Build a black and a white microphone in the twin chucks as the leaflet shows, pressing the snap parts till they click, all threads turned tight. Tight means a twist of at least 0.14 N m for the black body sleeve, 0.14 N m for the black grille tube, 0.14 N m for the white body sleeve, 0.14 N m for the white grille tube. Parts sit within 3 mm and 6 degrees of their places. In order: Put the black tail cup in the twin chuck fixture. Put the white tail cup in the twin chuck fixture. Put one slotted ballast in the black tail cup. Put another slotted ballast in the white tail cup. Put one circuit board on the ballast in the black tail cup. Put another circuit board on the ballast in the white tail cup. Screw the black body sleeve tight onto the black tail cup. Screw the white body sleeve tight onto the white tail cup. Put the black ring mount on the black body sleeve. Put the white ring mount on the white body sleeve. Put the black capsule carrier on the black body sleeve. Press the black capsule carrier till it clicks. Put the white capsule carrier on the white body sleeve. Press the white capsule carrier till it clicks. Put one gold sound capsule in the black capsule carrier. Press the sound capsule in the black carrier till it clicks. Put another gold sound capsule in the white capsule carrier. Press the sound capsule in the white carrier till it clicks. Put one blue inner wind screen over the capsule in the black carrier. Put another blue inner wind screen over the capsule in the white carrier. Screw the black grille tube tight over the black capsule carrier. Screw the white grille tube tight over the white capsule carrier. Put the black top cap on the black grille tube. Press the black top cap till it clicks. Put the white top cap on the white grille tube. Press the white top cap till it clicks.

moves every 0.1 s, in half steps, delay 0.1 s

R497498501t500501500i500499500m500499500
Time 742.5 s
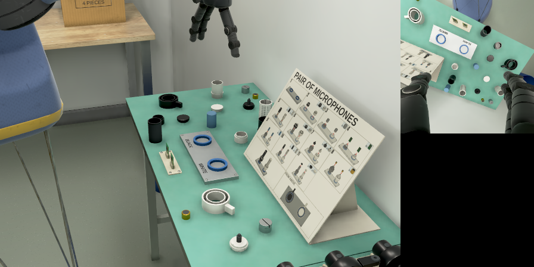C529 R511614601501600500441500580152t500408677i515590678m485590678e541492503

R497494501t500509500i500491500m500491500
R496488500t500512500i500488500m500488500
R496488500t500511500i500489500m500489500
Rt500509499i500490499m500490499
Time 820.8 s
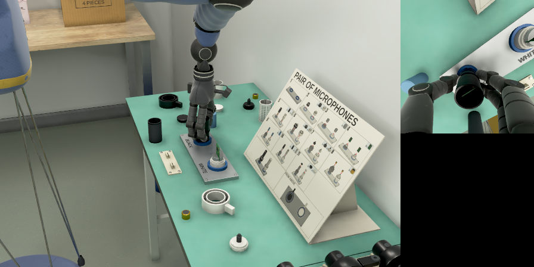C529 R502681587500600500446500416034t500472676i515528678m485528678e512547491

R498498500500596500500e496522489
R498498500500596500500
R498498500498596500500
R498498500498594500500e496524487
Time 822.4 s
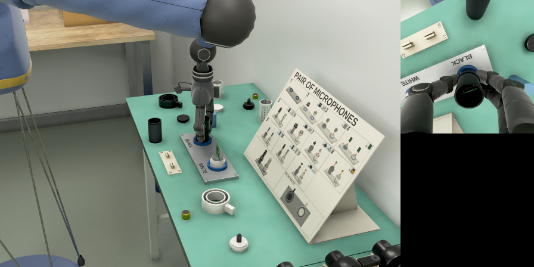C529 R501681586500600500533500594034t500472676i515528678m485528678e509564484

R497498504500586500500e505474507
R497498504500572500500e510450514
R498498502500558500500e506466511
R498498502500540500500
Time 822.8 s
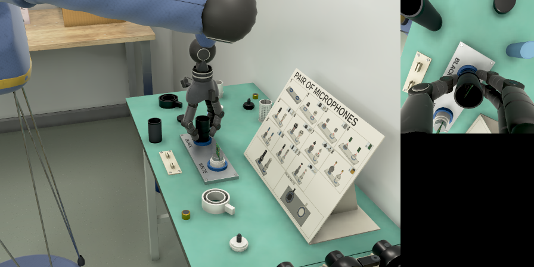C529 R501681587500600500581500559034t500472676i515528678m485528678e511557486

R498498502500524500500
R498498500500512500500
hold
Rt500508498
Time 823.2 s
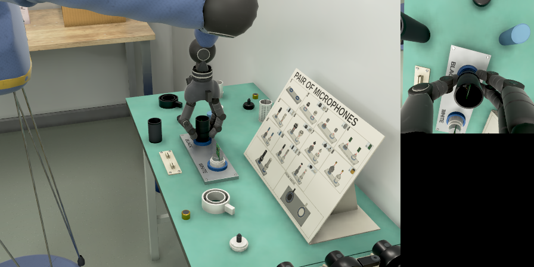C529 R501681587500600500589500545034t500472676i515528678m485528678e511557486

Ri500494498
Rt500506499i500496499m500495499
Rt500502500i500499500m500499500
R498498502t500499500i500501500m500501500
Rt500498500i500502500m500502500
Rt500497500i500504500m500504500
Ri500503500m500503500
hold
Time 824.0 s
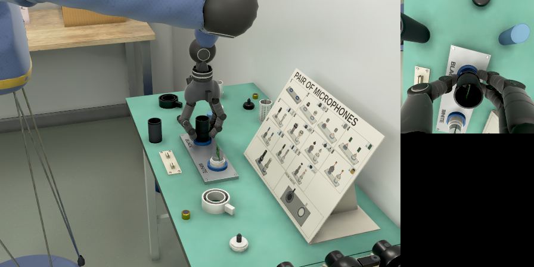C529 R501681587500600500589500545040t500469677i515531678m485531678e511557486

Rt500499500
R498496502498492500500
R498496500500456500500t500499500
R498496500500420498500e502482500
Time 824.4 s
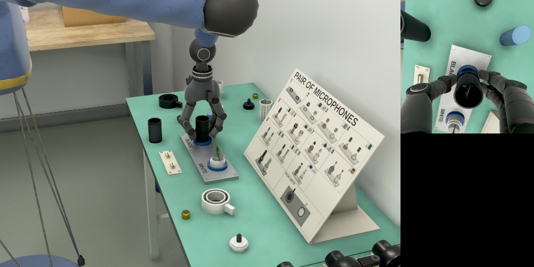C529 R501681587500600500582500557042t500467677i515532678m485532678e511557487

R498498500500404498500
R500496502500404500500
R500496500500404500500e502484502
R498496500500404500500
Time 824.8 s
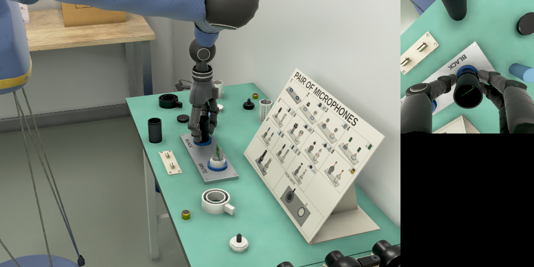C529 R501681587500600500523500597043t500467677i515532678m485532678e511553488

R498496502500404500500e503476505
R500496502500404500500
R500496502500402500500
R498498502500404500500
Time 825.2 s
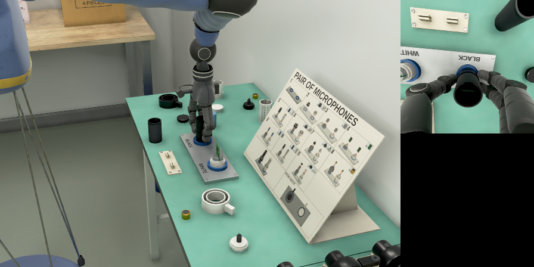C529 R502681586500600500452500588043t500467677i515532678m485532678e512548490

R500496502502404500500
R500498502502404500500e504474509
R498498502500404500500
R497496504500404500500
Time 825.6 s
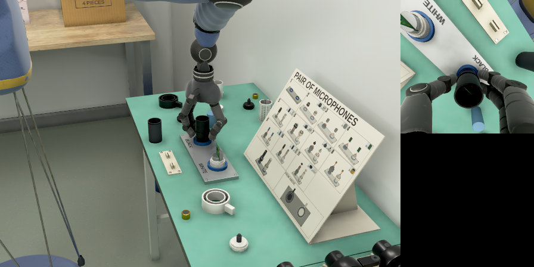C529 R502681587500600500405500533043t500467677i515532678m485532678e513543493

R498496502500404500500e502476511
R498496502500404498500
R497496504502402498500
R496500501502404500500e500480510
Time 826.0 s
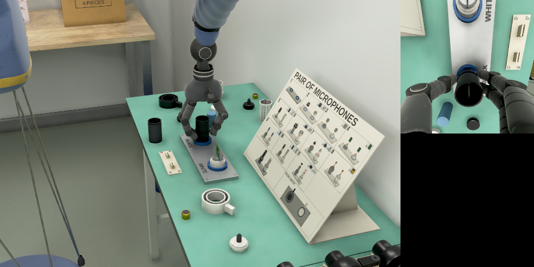C529 R502681587500600500408500461043t500467677i515532678m485532678e513538495

R498496502500404500500
R497496504500404500500
R495496503500404500500e501476516
R496496501500404500500
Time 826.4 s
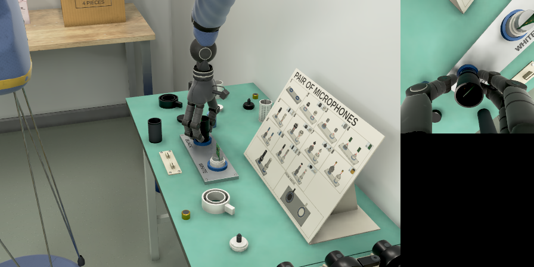C529 R502681587500600500458500409043t500467677i515532678m485532678e514532500

R496498501502404500500
R498498502502404500500e499478516
R498496502502404500500
R496496501500404500500
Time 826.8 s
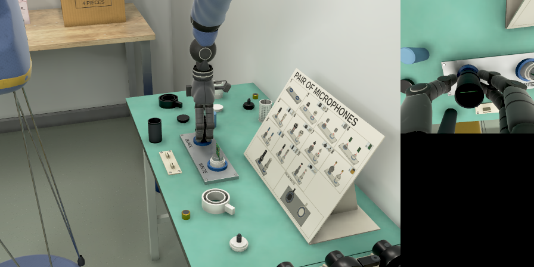C529 R502681587500600500530500405043t500467677i515532678m485532678e514527504

R496498499500404500500e499476518
R496498501500426500500
R498496502500464500500
R498496500
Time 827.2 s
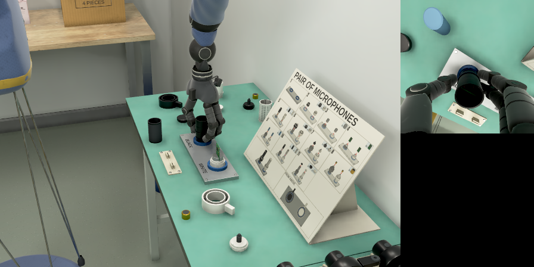C529 R501681587500600500574500432043t500467677i515532678m485532678e513522507

hold
hold
Rt500506500i500495500m500495500e501512492
Re501518482
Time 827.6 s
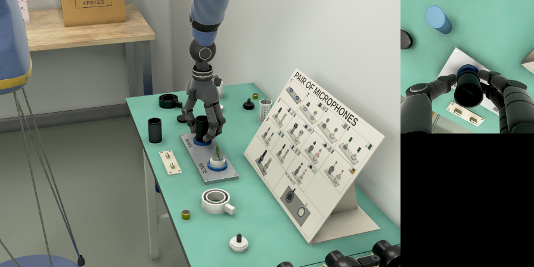C529 R501681587500600500574500432041t500468677i515531678m485532678e513523506

R498498500t500506500i500495500m500495500
R498498500500504498500t500501500i500499500m500499500e501518486
R498498502500528498500t500504498i500497499m500498499e501556460
R498498502500558500500t500508497i500495498m500495498e501570449
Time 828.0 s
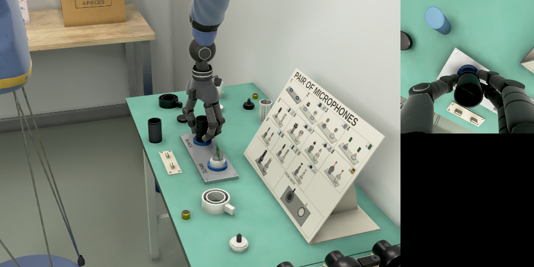C529 R501681587500600500567500426036t500471677i515529679m485530678e514529502

R500498498500580500500t500509497i500493498m500493498
R500500500498592500500
R500498502498600500500
R500498500500600500500
